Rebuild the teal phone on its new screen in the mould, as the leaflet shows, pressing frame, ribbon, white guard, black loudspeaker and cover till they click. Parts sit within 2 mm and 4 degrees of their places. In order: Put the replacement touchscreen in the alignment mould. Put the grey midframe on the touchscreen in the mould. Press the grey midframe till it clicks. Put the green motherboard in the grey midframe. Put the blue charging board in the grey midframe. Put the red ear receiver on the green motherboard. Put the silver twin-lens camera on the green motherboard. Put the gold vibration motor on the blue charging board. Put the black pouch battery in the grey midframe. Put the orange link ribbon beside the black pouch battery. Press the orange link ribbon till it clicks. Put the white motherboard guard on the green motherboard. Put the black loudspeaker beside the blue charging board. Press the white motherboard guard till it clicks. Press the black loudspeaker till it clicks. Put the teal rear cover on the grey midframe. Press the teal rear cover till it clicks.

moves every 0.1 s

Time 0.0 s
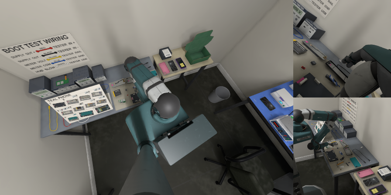C568 R486723344472588538455453576096t515488623i521606624m504606625e483626357 E470569

hold
R503495505500502500500
R507487514501505501500
R513477524502509501500
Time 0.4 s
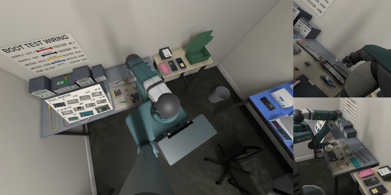C568 R488719348473588540460452578096t515488623i521606624m504606625e486624359 E470569

R520469533503512501500
R525465537504514501500
R529464537504515501500
R530465539504514501500
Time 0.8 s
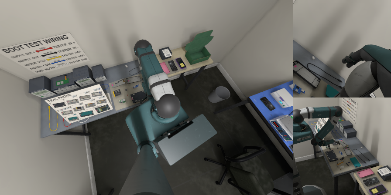C568 R499704364481585549477448582096t515488623i521606624m504606625e500607367 E470569

R528468542504513500500
R528471543504512500500
R530472543504512500500
R535471540503512500500
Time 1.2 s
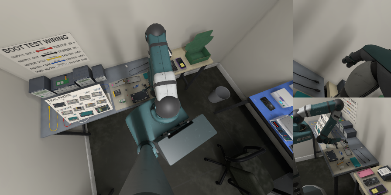C568 R511691383490582556492443582096t515488623i521606624m504606625e516586369 E470569

R539470536503512500500
R542470531504512499500
R545470527504512499500
R547470523503512499500
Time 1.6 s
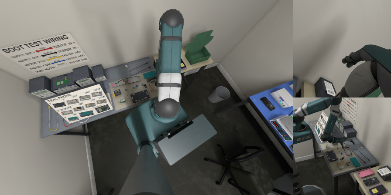C568 R529678396501580561506439579096t515488623i521606624m504606625e531569363 E470569

R550470519503512499500
R552470514503513499500
R552470510503512499500
R553471505503512498500
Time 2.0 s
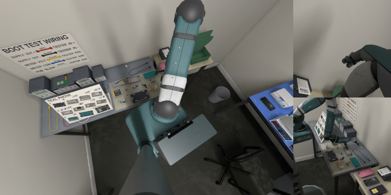C568 R551665403513577563520436574096t515488623i521606624m504606625e542556353 E470569

R554471502503512498500
R554471498503512498500
R553471494503512498500
R553471490503512498500
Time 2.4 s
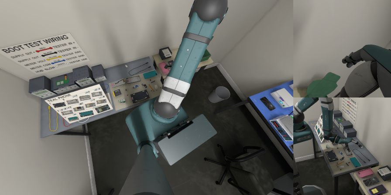C568 R574653402526574562531433567096t515488623i521606624m504606625e551546342 E470569

R552471487503512498500
R552471484503512498500
R551471481503512498500
R549471477502512497500
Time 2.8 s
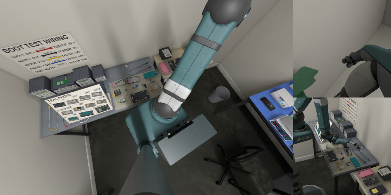C568 R596640395538570560540429558096t515488623i521606624m504606625e555538329 E470569

R548471474502512497500
R546471471502512498500
R545472469502512498500
R544472468502512497500
